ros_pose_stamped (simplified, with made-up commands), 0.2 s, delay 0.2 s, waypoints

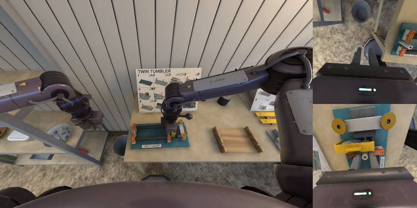R 404 -67 74, 0 -1 -100, -100 -4 0, 24. L 380 302 136, 0 -1 -100, 5 -100 1, 20. Base. Head 0 50. Camera 133 2 626, 64 0 -77, 0 -100 0
right_pose: {position: {x: 0.4038, y: -0.0666, z: 0.0738}, orientation: {x: 0.722, y: -0.692, z: 0.003, w: 0.001}}
right_gripper: {position: 0.0238}
left_pose: {position: {x: 0.3803, y: 0.3024, z: 0.1358}, orientation: {x: 1.000, y: 0.025, z: 0.001, w: 0.003}}
left_gripper: {position: 0.0199}
base: {forward: 0.0000, left: 0.0000, turn_left: 0.000}
head: {pan: 0.000, tilt: 0.871}

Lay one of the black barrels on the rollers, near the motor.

right_pose: {position: {x: 0.4170, y: -0.0809, z: 0.1128}, orientation: {x: 0.750, y: -0.660, z: 0.032, w: 0.023}}
left_pose: {position: {x: 0.4029, y: 0.3235, z: 0.1585}, orientation: {x: 1.000, y: 0.026, z: -0.004, w: 0.000}}
base: {forward: 0.0000, left: -0.0005, turn_left: 0.000}
head: {pan: 0.001, tilt: 0.872}
